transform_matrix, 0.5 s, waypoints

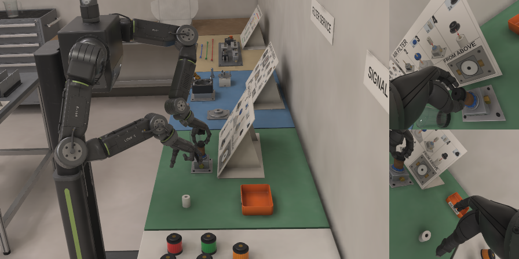R 371 -208 182, 0 0 -100, 97 26 0, 81, tips 13 -11 103, 20 89 104, 5 90 105, -8 34 56, -18 33 50. L 420 83 119, -1 1 -100, -93 -38 0, 31, tips 12 -17 104, 20 -60 105, 5 -61 105, -9 -34 55, -18 -33 50. Base. Camera 482 -1682 1002, -4 90 -42, 100 3 -5
right matrix: -0.259 0.966 -0.002 0.371 0.966 0.259 0.003 -0.208 0.003 -0.002 -1.000 0.182; gripper: 0.081; thumb: 0.013 -0.011 0.103; index: 0.020 0.089 0.104; middle: 0.005 0.090 0.105; ring: -0.008 0.034 0.056; little: -0.018 0.033 0.050
left matrix: 0.379 -0.925 -0.006 0.420 -0.925 -0.380 0.007 0.083 -0.008 0.003 -1.000 0.119; gripper: 0.031; thumb: 0.012 -0.017 0.104; index: 0.020 -0.060 0.105; middle: 0.005 -0.061 0.105; ring: -0.009 -0.034 0.055; little: -0.018 -0.033 0.050
base: 0.000 0.000 0.000

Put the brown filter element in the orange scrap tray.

right matrix: -0.259 0.966 -0.002 0.371 0.966 0.259 0.002 -0.209 0.002 -0.002 -1.000 0.182; thumb: 0.013 -0.010 0.103; ring: -0.009 0.034 0.056; little: -0.017 0.033 0.050
left matrix: 0.309 -0.951 -0.001 0.420 -0.951 -0.309 -0.005 0.082 0.004 0.003 -1.000 0.119; gripper: 0.006; thumb: 0.015 -0.040 0.098; index: 0.019 -0.048 0.102; middle: 0.005 -0.050 0.101; ring: -0.009 -0.034 0.053; little: -0.018 -0.032 0.048
